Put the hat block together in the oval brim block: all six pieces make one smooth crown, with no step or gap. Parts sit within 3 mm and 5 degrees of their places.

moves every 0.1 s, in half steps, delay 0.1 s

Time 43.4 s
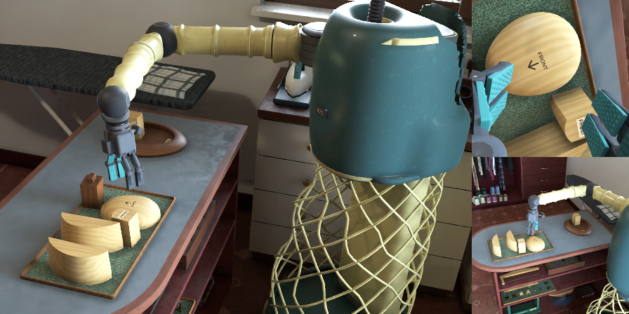C530 R436745629510599491575486435088e447683754

R508496408510450517500
R506496425509460516503
R504498449508472511500e506492435
R503498468505482506500
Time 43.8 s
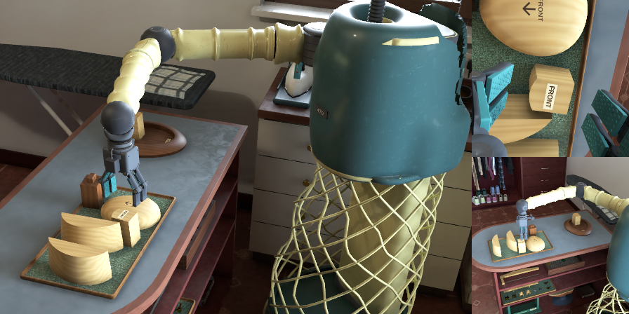C530 R438744614502600500591498459091e448679732

R502498483501492504500
R501498494500498503500
hold
R501500502
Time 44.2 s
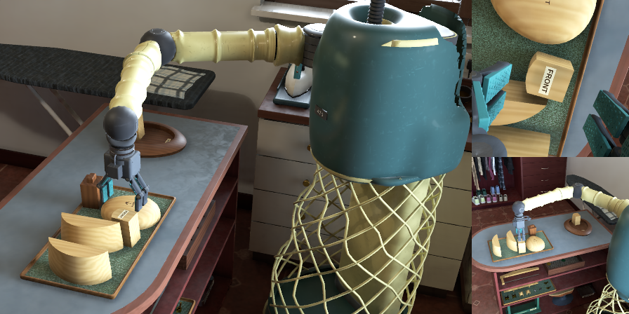C530 R438744610500600501594501465091e448679730

hold
hold
hold
hold
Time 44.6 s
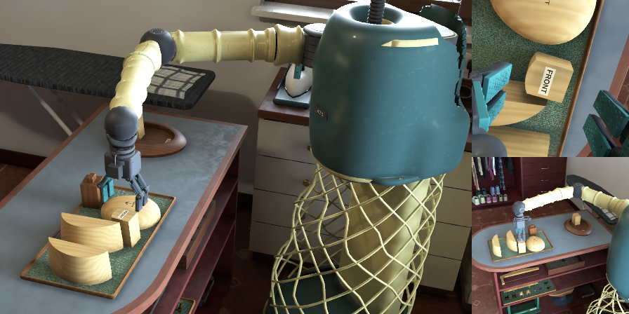C530 R438744611500600501594501465091e448679730

hold
R498502501
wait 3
R501510502
R500522503
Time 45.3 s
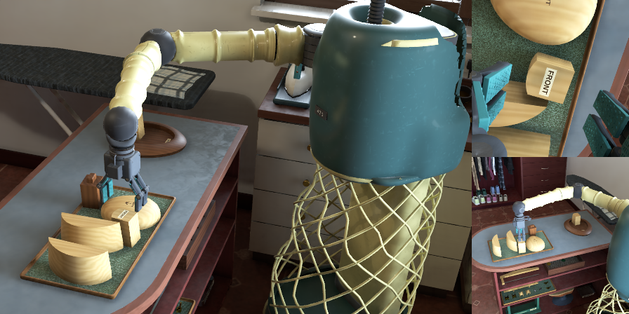C530 R438745611500600501594501465091e448680730

R495538504499500498500
R495548504
R498554504
R500552503
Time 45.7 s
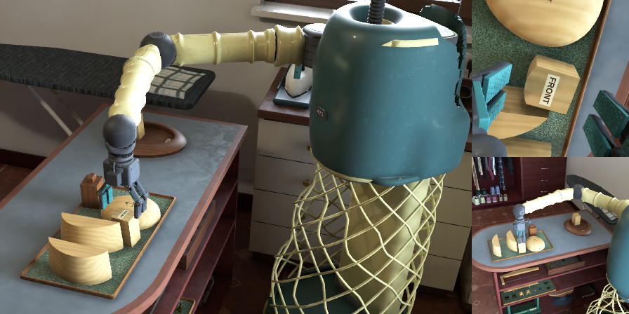C530 R437753612501600501594500465091e448684731

R500544500
R500536500e502526503
R500526500e502524503
R500516500e501510502
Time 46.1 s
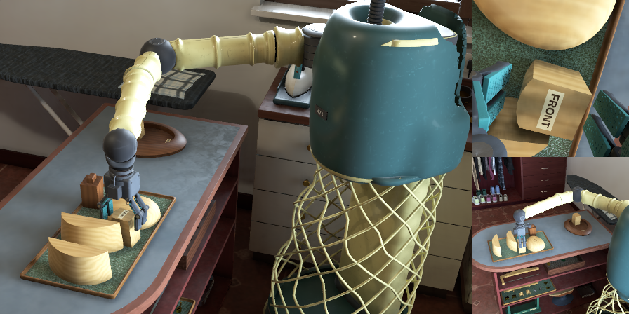C530 R437763612501600501594500465091e449689731

hold
hold
R502500499500500500460
R500500500500500500460
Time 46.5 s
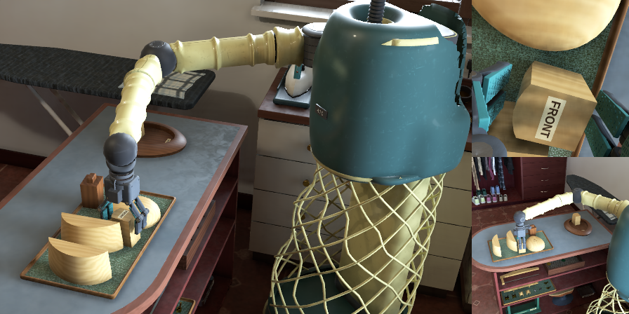C530 R437764612500600500594500465088e449689730

R500500500500500500460
R500498500500500500460
R502500499500500500490
R502500499500500500490
R500500500499500498490
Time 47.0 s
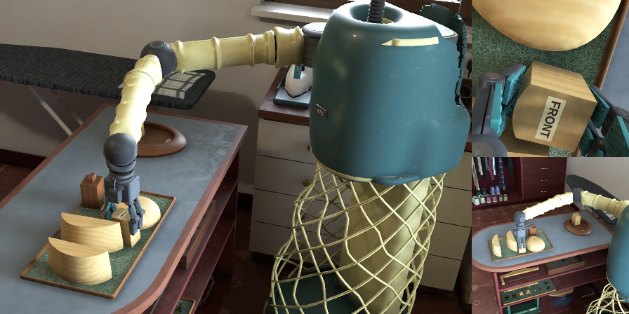C530 R437764612500600500594500465066e449689730

hold
R500500500
hold
hold
R500490500
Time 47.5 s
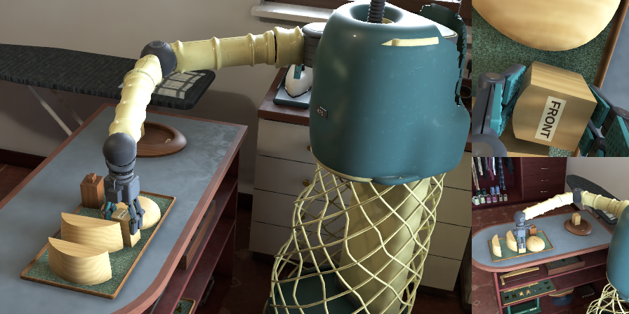C530 R437764612501600500594499465066e449689731

R501478502500504500500
R502462509500512500500
R503454520500522500500
R504452542500534500500
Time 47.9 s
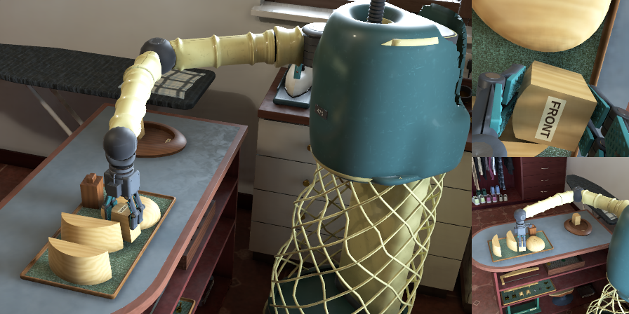C530 R437756615501600500588499453066e448686734

R509458561500546500500
R510472583500554500500e495490584
R510484600502560499500e499500598
R511496607502562499500
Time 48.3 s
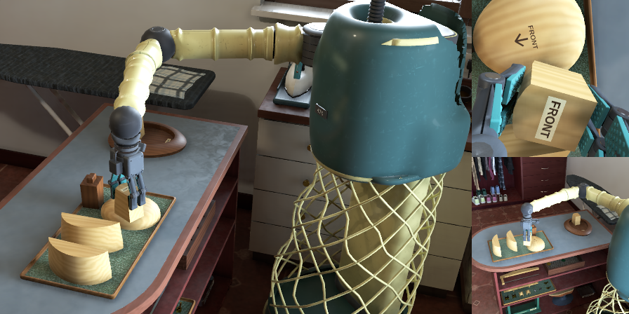C530 R439751631500600500567500426066e447683751

R511496607502562499500
R512496609502562499500
R513496610500564497500e518500607
R513498610500564497500e523502610
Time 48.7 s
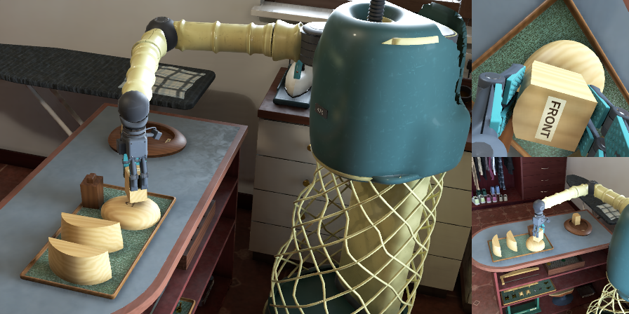C530 R441750654500600499526500403066e450682774

R510498610502562499500e527498605
R512496609502562499500e533502603
R512494609502564499500
R513496610502564499500
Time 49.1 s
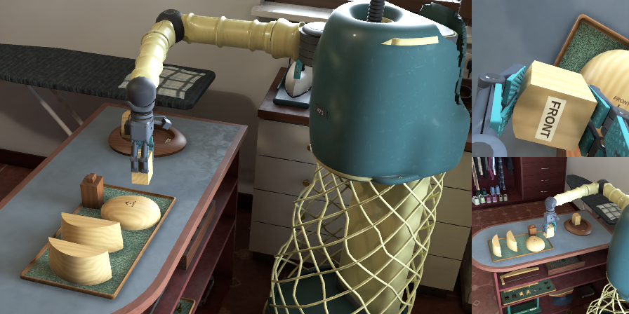C530 R444749681500600500473500404066e457682797

R512500609502562499500
R512498609502562499500e553502600
R512496609502562499500
R512496609500562500500
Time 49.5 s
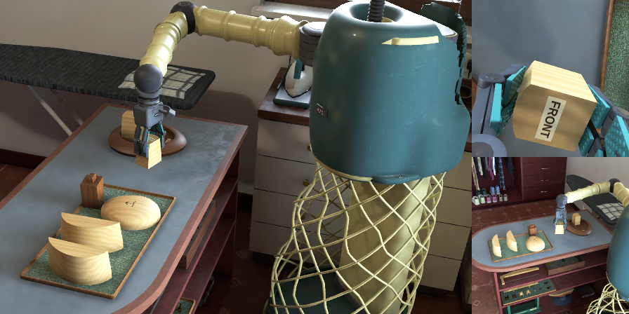C530 R446749701500600500437500422066e468682819

R512496609500564500500
R512496609502564499500
R511496607502562499500
R511496607502562499500
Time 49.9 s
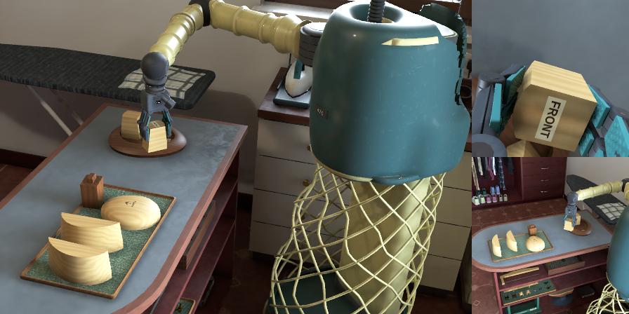C530 R448749728500600500406500465066e484680839

R512498606502562499500
R513504600500560500500
R512510589500556500500
R509514571502548499500
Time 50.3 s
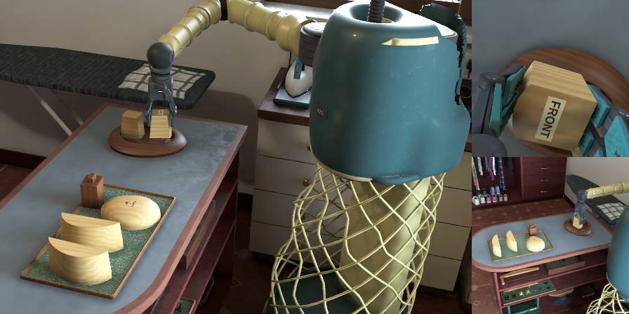C530 R450750748500600499400500508066e502679855

R505518549502538499500
R502520529502526499500
R501518512500514500500
R501510502500506500500
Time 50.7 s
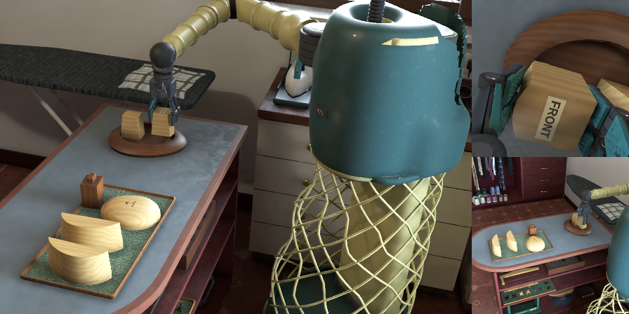C530 R450754754501600500403501524066e507679859

hold
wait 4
R500496497
hold
hold
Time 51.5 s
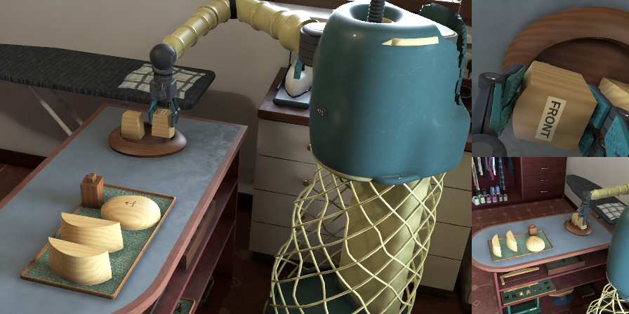C530 R450754754501600500403501525066e507679859

hold
R503500500
R504504499501500502500
R503510498
R502516499500500503500
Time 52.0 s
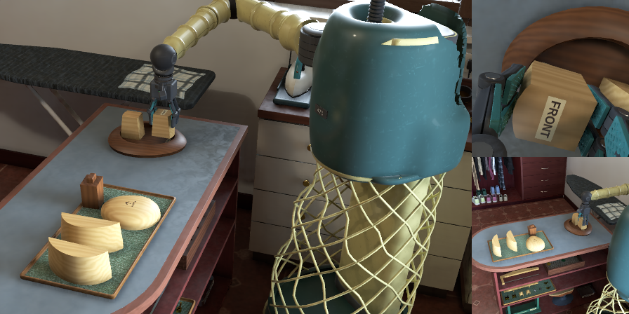C530 R451755754500600500403500525066e507679859

R500522500
R500526500
R502524499
R502518499
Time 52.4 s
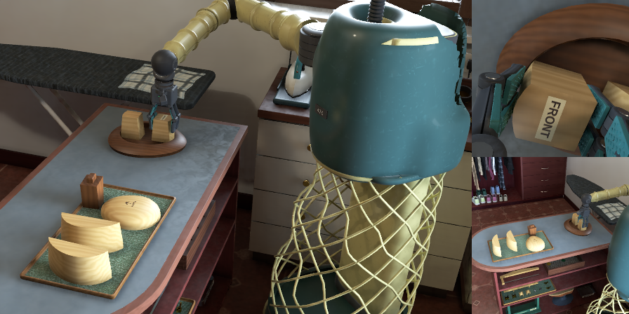C530 R451761754499600500403499525066e507680858

R502508499
hold
hold
R500498500
hold
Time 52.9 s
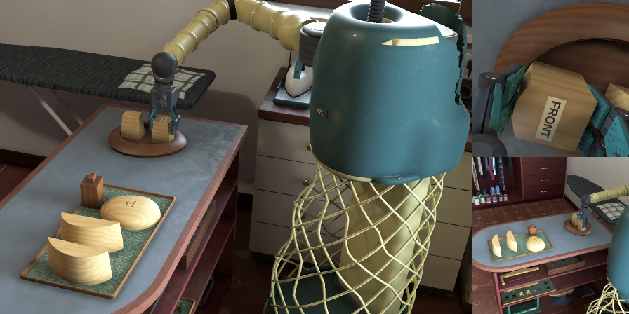C530 R451761754500600500403500525066e507680858

hold
hold
R502500499500500500516
hold
R503502498
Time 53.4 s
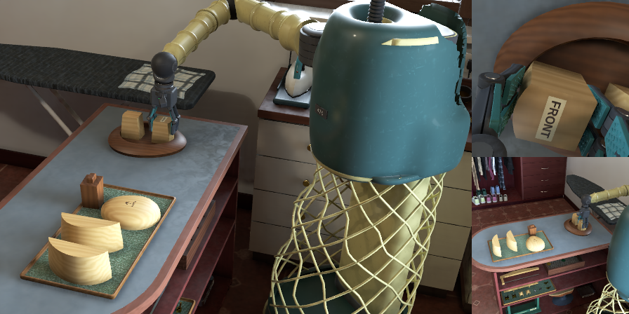C530 R451762754499600500403499525079e507680858

hold
hold
hold
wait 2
R500490500
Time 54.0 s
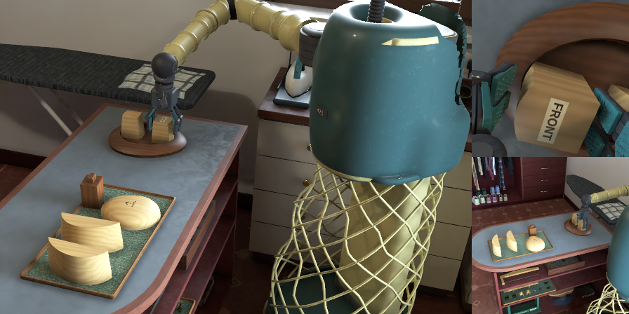C530 R451762754499600500403499525082e507680858

R502482499
R501470494
R499458488500502500500
R495452474498508501500
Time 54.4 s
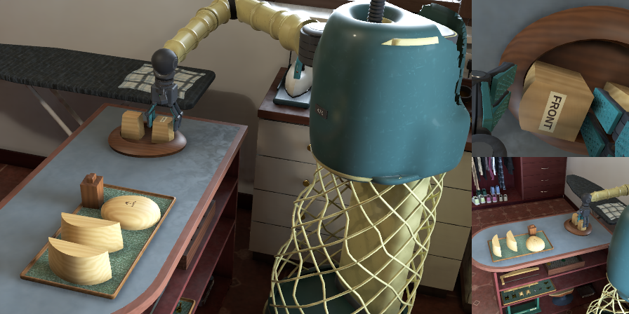C530 R451755752499600499403499526082e507679858

R492454453496512501500
R486462425492518503500
R482474403491522504500
R480484390489526506497
